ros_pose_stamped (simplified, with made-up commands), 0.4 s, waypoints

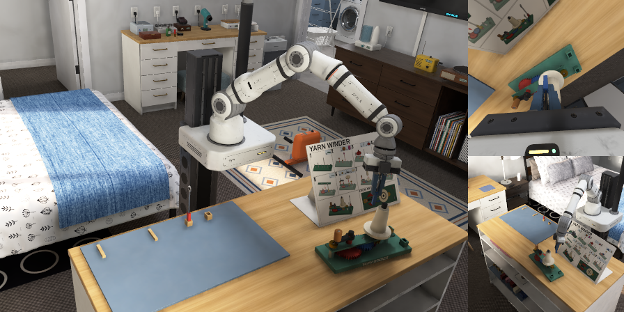R 712 173 1059, 16 -13 -98, 62 78 0, 9. Base. Camera 1436 -959 1811, -71 52 -47, 56 83 8
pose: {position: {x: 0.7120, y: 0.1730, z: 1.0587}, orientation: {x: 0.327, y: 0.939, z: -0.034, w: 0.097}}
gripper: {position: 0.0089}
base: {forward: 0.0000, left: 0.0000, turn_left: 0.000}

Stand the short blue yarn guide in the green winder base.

pose: {position: {x: 0.7796, y: 0.2259, z: 1.0370}, orientation: {x: 0.142, y: 0.984, z: -0.014, w: 0.103}}
gripper: {position: 0.0000}
base: {forward: -0.0001, left: 0.0000, turn_left: 0.000}
